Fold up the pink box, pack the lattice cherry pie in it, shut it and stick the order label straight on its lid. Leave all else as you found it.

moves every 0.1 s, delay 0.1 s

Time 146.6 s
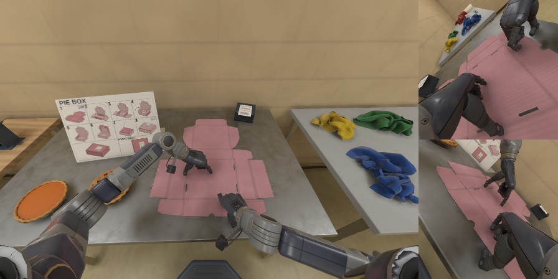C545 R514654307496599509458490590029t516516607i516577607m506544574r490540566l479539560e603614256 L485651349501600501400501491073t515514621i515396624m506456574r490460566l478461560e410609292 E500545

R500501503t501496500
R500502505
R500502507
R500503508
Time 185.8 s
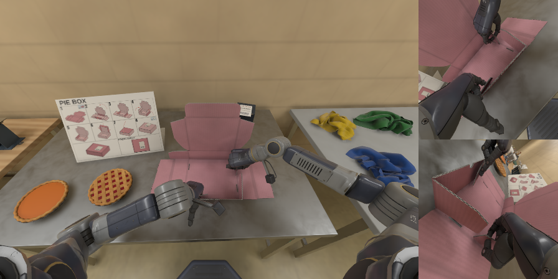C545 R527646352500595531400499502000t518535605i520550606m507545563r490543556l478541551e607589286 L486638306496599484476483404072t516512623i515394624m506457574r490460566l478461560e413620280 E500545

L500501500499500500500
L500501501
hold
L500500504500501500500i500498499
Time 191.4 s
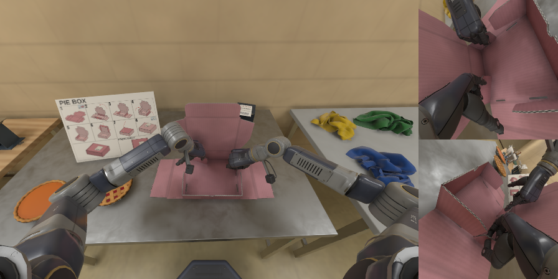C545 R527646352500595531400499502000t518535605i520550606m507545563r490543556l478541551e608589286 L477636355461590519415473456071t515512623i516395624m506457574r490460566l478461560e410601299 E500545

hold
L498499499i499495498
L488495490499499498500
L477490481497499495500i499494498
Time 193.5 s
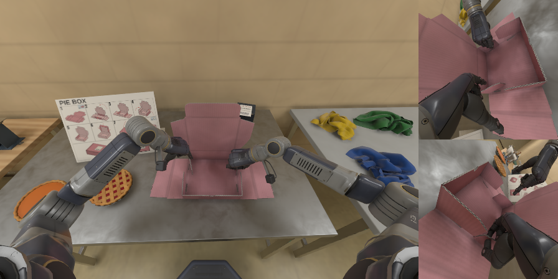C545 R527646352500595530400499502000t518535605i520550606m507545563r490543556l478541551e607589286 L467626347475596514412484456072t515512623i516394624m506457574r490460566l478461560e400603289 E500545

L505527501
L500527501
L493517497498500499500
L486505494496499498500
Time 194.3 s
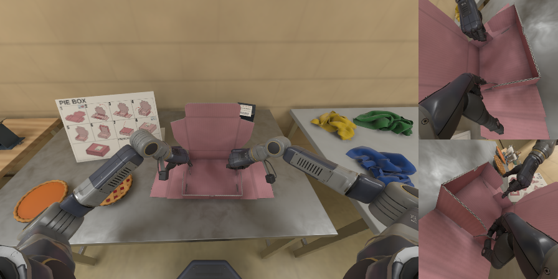C545 R527646352500595531400499502000t518535605i520550606m507545563r490543556l478541551e608589286 L463637345476597509413483454073t515512623i516392623m506457574r490460566l478461560e399607283 E500545

L500473501500500500500
L489474499496500499500i500501500e492485506
L487482498496499498500e492488502
L492491499i500499500
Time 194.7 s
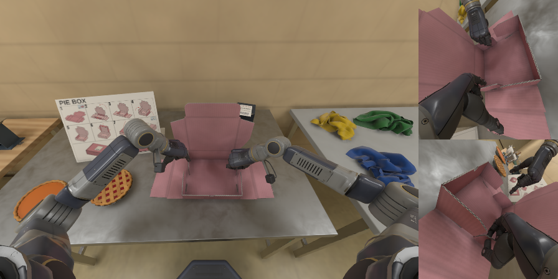C545 R527646352500595530400499502000t518535605i520550606m507545563r490543556l478541551e607589286 L462627345477597509412483455071t515512623i515395624m506457574r490460566l478461560e397603286 E500545

L497496500499500500500
hold
hold
hold
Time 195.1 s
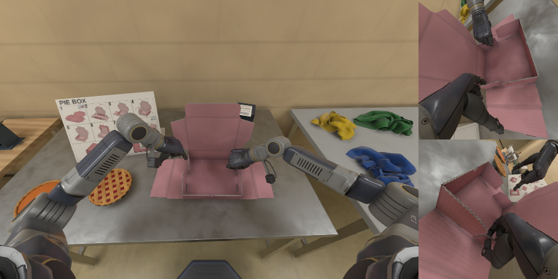C545 R527646352500595530400499502000t518535605i520550606m507545563r490543556l478541551e608589286 L460624345478597506413483455072t515512623i515394624m506457574r490460566l478461560e396601286 E500545

hold
hold
L501502501
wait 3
L495503500499503497500t500492501i500513502
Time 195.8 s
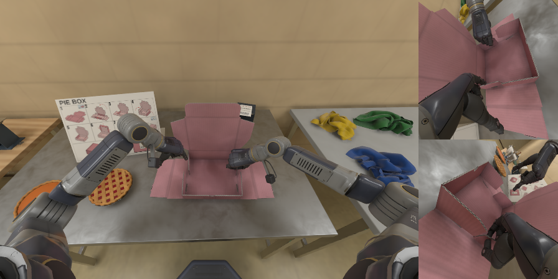C545 R527646352500595530400499502000t518535605i520550606m507545563r490543556l478541551e608589286 L461625345477597506413483455072t515512623i515394624m506457574r490460566l478461560e396601286 E500545

L489505499498506494500t500489501i500517500
L486506499498506493500t500488501i500515497
L486507499498506493500t500490497i500512487
L487507499498507493500t500489491i501511484
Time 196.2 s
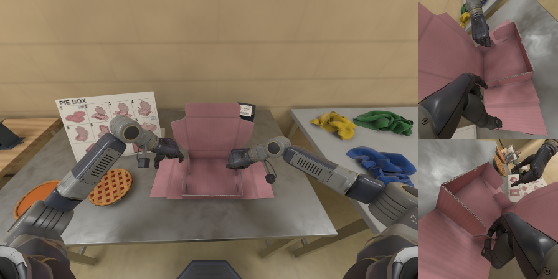C545 R527646352500595531400499502000t518535605i520550606m507545563r490543556l478541551e608589286 L456627345486599505408489462050t516500624i515413623m506457574r490460566l478461560e394605280 E500545

L487507499498507493500t500487483i500503492
L487507499498507494500t500490485i500502494
L488507499498507494500t500492499i501507495m500500499r500500499l501500499
L489508499498506493500t499502503i500502497m500499500r500499500
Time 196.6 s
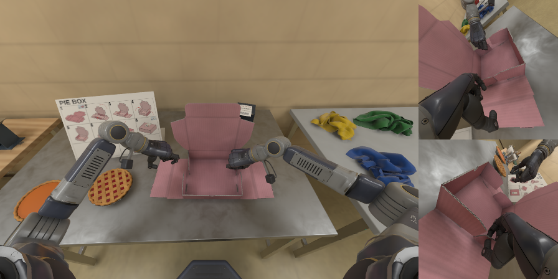C545 R527646352500595531400499502000t518535605i520550606m507545563r490543556l478541551e608589286 L451630344496600504404497471032t516485610i516420610m506457574r490460566l478461560e394607276 E500545

L489510500498506494500t500498497i500502499m499500500r500499500
L488514501499508495500t500501494i499497501m500500501r500500501
L488519502500509497500
L489523503500509498500t500501499
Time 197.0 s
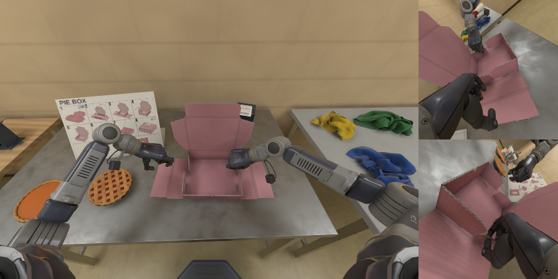C545 R527646352500595531400499502000t518535605i520550606m507545563r490543556l478541551e608589286 L446635344506600501402507484028t516483607i516423607m506456574r490460566l479461559e395610274 E500545

L491524504500509498500i500499500e501499504
L491525505500509498500r500500499
L492524505500509498500
L496520503
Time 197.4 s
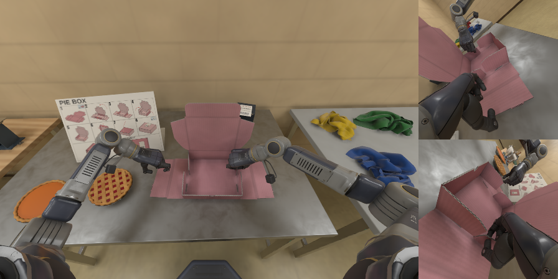C545 R527646352500595531400499502000t518535605i520550606m507545563r490543556l478541551e608589286 L442645345510600501401510496030t516484607i516422607m506456575r490460566l479461559e396610275 E500545

L499516501500502500500
L500514500
L501513500
L504508500
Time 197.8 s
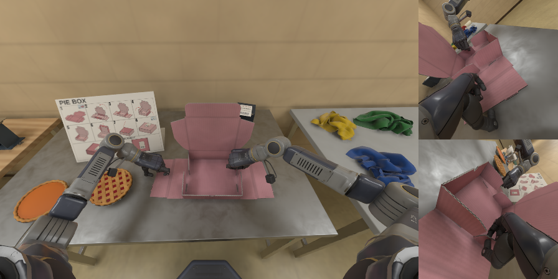C545 R527646352500595530400499502000t518535605i520550606m507545563r490543556l478541551e608589286 L441653346511599500401511501030t516484607i516422607m506456575r490460566l479461559e397611276 E500545

L506502500
L508502500
L508502501500500499500
L505501501500499496500
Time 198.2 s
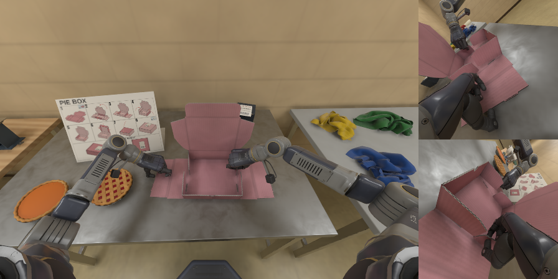C545 R527646352500595531400499502000t518535605i520550606m507545563r490543556l478541551e608589286 L443654346510599500401510501030t516484607i516422607m506456575r490460566l479461559e399612276 E500545

L502500500500499492500
L502499500500500491500
L502498500499500492500
L502496500499500493500
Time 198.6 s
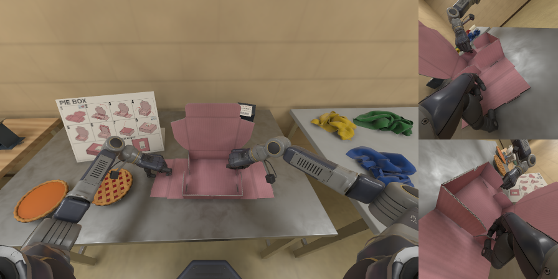C545 R527646352500595531400499502000t518535605i520550606m507545563r490543556l478541551e608589286 L443653346519598501402519501031t516485607i516422607m506456575r490460566l479461559e399613275 E500545

L502493500500501493500
L502490500500501492500t499498499e498498500
L503488500500500492500
L505485500499500493500t499497499
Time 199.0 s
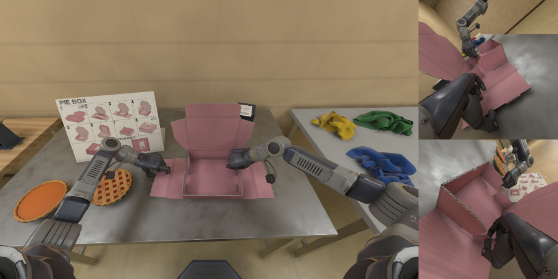C545 R527646352500595530400499502000t518535605i520550606m507545563r490543556l478541551e608589286 L444650346529596500404529501031t516486608i516422607m506456575r490460566l479461559e399613275 E500545

L507484500499500493500
L509483500500500492500
L510483500500501491500t499496498
L512485500500501490500
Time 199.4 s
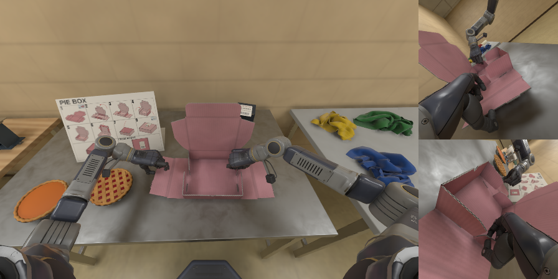C545 R528646352500595531400499502000t518535605i520550606m507545563r490543556l478541551e608589286 L445643346539592500408539500031t516485607i516422607m506456575r490460566l479461559e400613275 E500545

L513486500500500490500
L516487499499500490500
L516488500499501491500
L511494500
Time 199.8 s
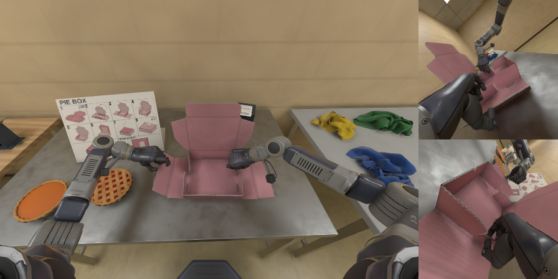C545 R528646353500595531400499502000t518535605i520550606m507545563r490543556l478541551e608589286 L450636346552585500415552501028t516482606i516422607m506456575r490460566l479461559e401615275 E500545

L506498500500500498500t499500500
Lt499501500
L501500500
L499501500t500501500
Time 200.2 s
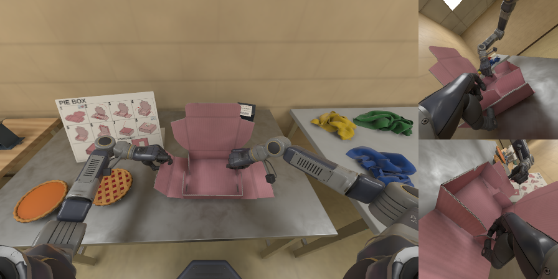C545 R527646352500595531400499502000t518535605i520550606m507545563r490543556l478541551e608589286 L452635346556583500417556501028t515482606i516422607m506456575r490460566l479461559e402616275 E500545

L493506500500500504500t500501500
L485512501500500509500t500501500e492493500
L483516501500500510500e491492500
L485518500500500510500t501501500
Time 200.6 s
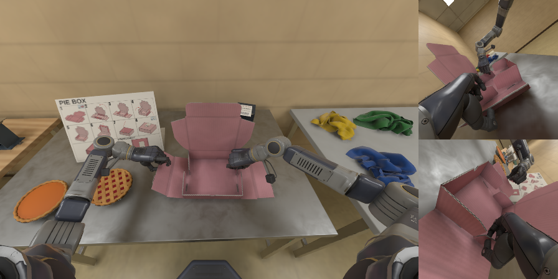C545 R527646352500595531400499502000t518535605i520550606m507545563r490543556l478541551e608589286 L448638346550586500414550501029t515483607i516422607m506456575r490460566l479461559e400614275 E500545

L490521500500500509500
L495523500500500508500
L503521500500500507500
L512517500500500505500
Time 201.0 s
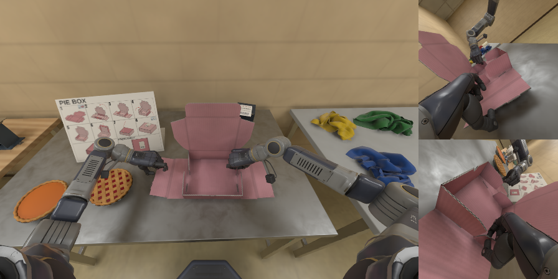C545 R527646352500595531400499502000t518535605i520550606m507545563r490543556l478541551e608589285 L443648346537593500407537501030t516484607i516422607m506456575r490460566l479461559e400614275 E500545

L519508500
L523499500
L523497500
L521498500e503501501
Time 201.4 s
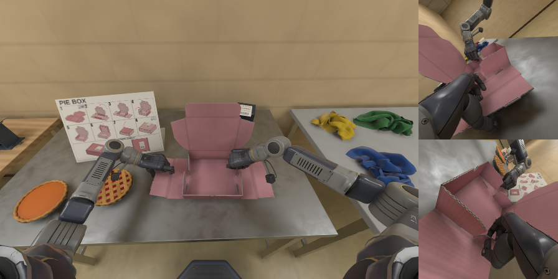C545 R527646352500595531400499502000t518535605i520550606m507545563r490543556l478541551e608589286 L451651346534594500406534501031t516485607i516422607m506456575r490460566l479461559e403616275 E500545

L521496499500500502500t500499500
L521493499500500505500t499499500
L521485499500500509500
L521478499500501513500
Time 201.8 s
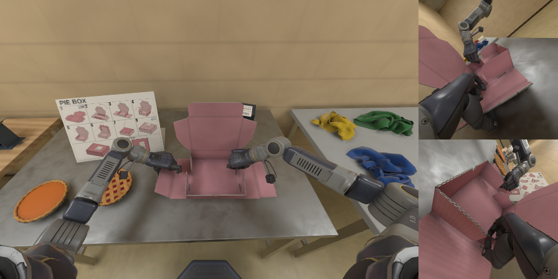C545 R528647353500595531400500502000t518535606i520550607m507545563r490543556l478541551e608589285 L458648346529596500404529500030t516484607i516422607m506456575r490460566l479461559e402615276 E500545

L522477499500501515500
L523478499500500516500
L526480499500500516500t500498499e500477528
L529483499500500515500
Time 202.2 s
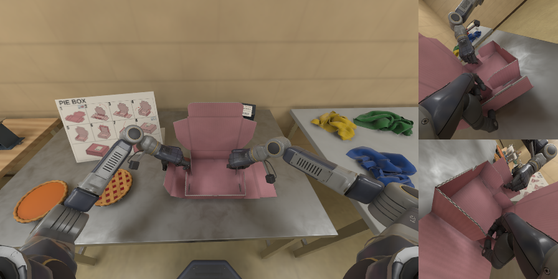C545 R528647353500595531400499502000t518535606i520550607m507545563r490543556l478541551e608589285 L465639346509600500400509501031t516485607i516422607m506456575r490460566l479461559e402609283 E500545

L531487499500500512500
L527489499500500507500
L502489499500500497500
L475487499500500487500
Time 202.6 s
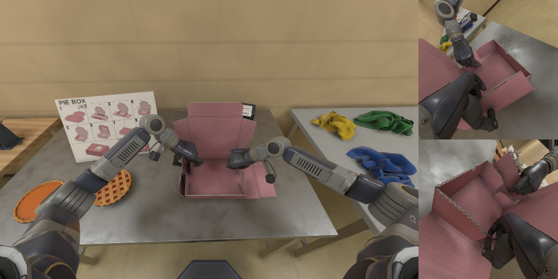C545 R527646352500595530400499502000t518535606i520550607m507545563r490543556l478541551e607589285 L476633345491600500400491501029t516483607i516422607m506456575r490460566l479461559e405601295 E500545

L459485499500500484500e481510472
L455485498500500485500e482507474
L455485498500500486500e486505478
L455485498499500486500t500501500e488503482
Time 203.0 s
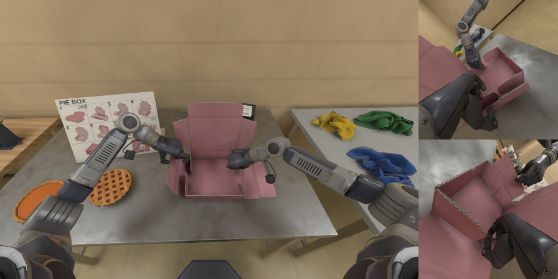C545 R528647353500595531400499502000t518535606i520550607m507545563r490543556l478541551e608589285 L462627345512599501401512501029t516483607i516422607m506456575r490460566l479461559e398605284 E500545

L454485497499500487500e490500485
L457486497500500488500e491498489
L474492498500500493500
L492498499
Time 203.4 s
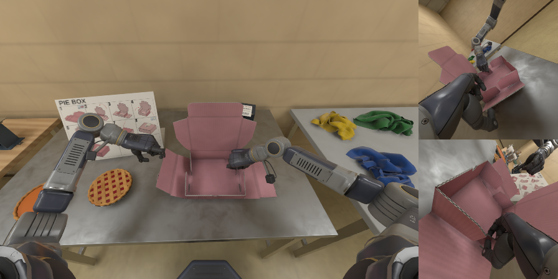C545 R528646353500595531400499502000t517535606i520550607m507545563r490543556l478541551e608589285 L441619344534594501406534500029t516484607i516422607m506456575r490460566l479461559e393606276 E500545

hold
hold
hold
hold
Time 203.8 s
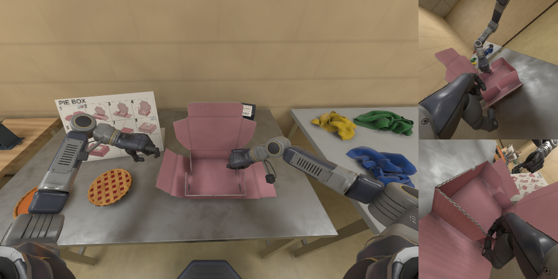C545 R528646353500595531400499502000t518535606i520550607m507545563r490543556l478541551e607589285 L441619344534594500406534501029t516484607i516422607m506456575r490460566l479461559e393605276 E500545

Lt501502504i500497506m500500504r500500501
Lt503509512i500488514m499498520r500502512l501502506
Lt500518516i502479516m498478541r498488540l500500526
L500499500t497524511i504478509m498445543r495456553l497477545
Lt499518505i505487503m499447528r496433539l491443538
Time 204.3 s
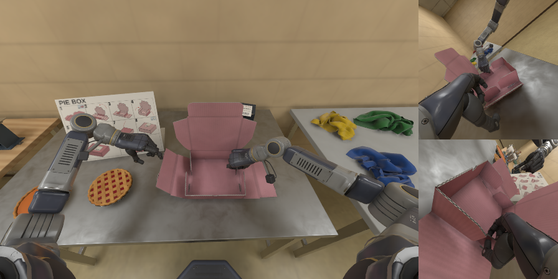C545 R528646353500595531400499502000t518535606i520550607m507545563r490543556l478541551e607589285 L441619344534594500406534501058t517497622i517403624m505446609r489457595l480463578e393605277 E500545

Lt500510500i503495500m500461508r500451515l492438515
Lt500504499m500483500r501475500l496460497
Lr501491498l500484494
hold
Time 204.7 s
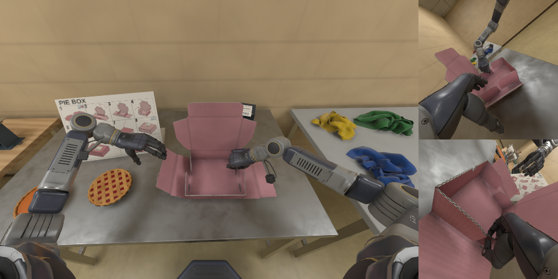C545 R528646353500595531400499502000t518535606i520550607m507545563r490543556l478541551e607589285 L440619344534594500406534501096t516512623i521394624m504394625r487396622l472398603e393605277 E500545

L500501500t499494501i500505501m500502500r500501499l500501501
L494505499t499484502i500514501m500511500r500511500l500509505
L487510497500499499500t500483501i500514501m500512500r500512500
L484518497500499498500t500487500i501511500m500512500r500512500l501508503
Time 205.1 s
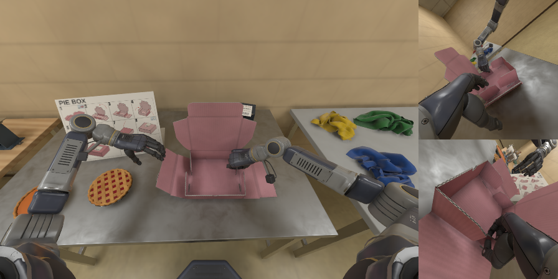C545 R528646353500595531400499502000t517535606i520550607m507545563r490543556l478541551e607589285 L438621343535594501406535500079t515499625i520407626m504403625r487404622l472404607e392606275 E500545

L485526499500500497500t500489500i501511500m500512500r500512500l501508503
L494531500500500494500i500511500m500512500r500512500l500510502
L506532500500500492500t500492500i500504500m500512500r500511500l500508501
L517525500500500493500i500504500m500505500r500505500
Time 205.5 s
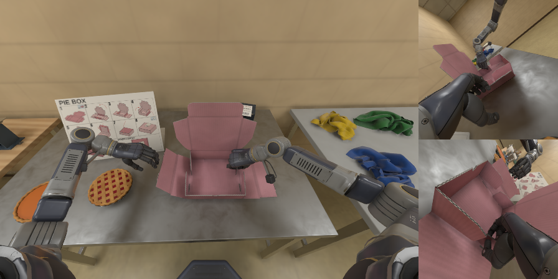C545 R528646353500595531400499502000t518535606i520550607m507545563r490543556l478541551e608589285 L435634343543590501410543500054t515488625i521419626m504418625r487418622l472416609e396611273 E500545

L524516500500500495500t500499500i500502500m500500499r500503500l500504500e509510498
L529502499500500495500t501486498i500510499m500502499l500503500
L532491499500500495500t502472494i499517497m500506499
L535486500500501493500t500502500i500499500m500500501
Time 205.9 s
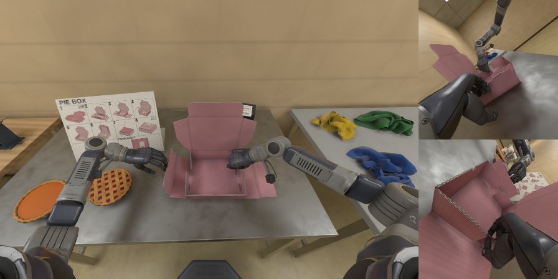C545 R528646353500595531400499502000t518535606i520550607m507545563r490543556l478541551e608589285 L445636344550586501414550500039t516478624i521426625m504422624r487421622l472419609e399615272 E500545

L537487500499501491500m500498502
L538492499499500489500m500496502
L539497499500500487500e516511499
L537501500500500489500
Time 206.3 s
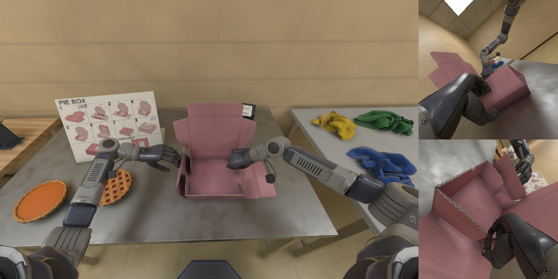C545 R528646353500595530400499502000t517535606i520550607m507545563r490543556l478541551e607589285 L461631343563578500422563500047t515484624i521423625m504422626r487421622l473419609e405619273 E500545

L533505500500500493500
L527507500500500500500
L520507500500500508500
L515508499500500514500
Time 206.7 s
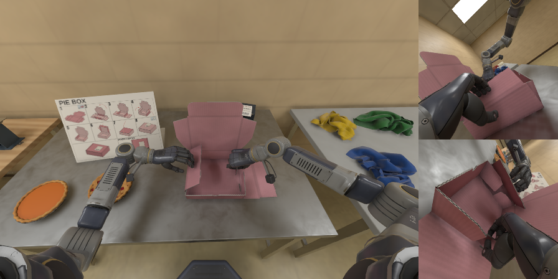C545 R528647353500595531400499502000t518535606i520550607m507545563r490543556l478541551e607589285 L475634344566575500425566500047t515485624i521422625m504423625r487421622l473419609e411622273 E500545

L512509499500500518500
L508511499500500519500e491490509
L505513500500500519500m500498501
L502511500500500513500
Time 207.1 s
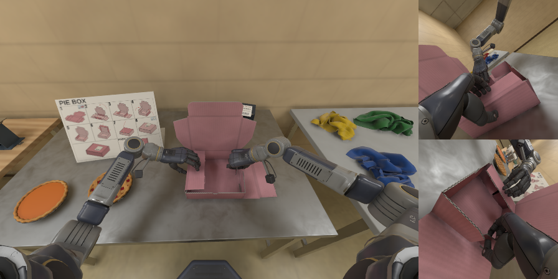C545 R528647353500595531400499502000t517535606i519550607m507545563r490543556l478541551e607589285 L478637344547588500412547500048t515485624i521422625m504421625r487421622l473419609e409620276 E500545

hold
L499503499500500502500m499501500
Lm499502500
hold
